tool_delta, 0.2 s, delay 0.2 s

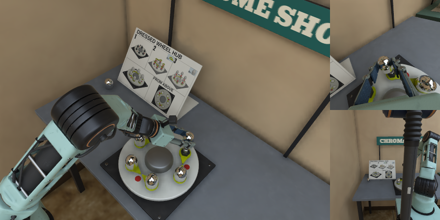R 133 811 593, 73 63 26, 34 -1 -94, 44. Base. Camera 951, 4 74 67, 100 -6 0

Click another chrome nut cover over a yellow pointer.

R491510496495500504490
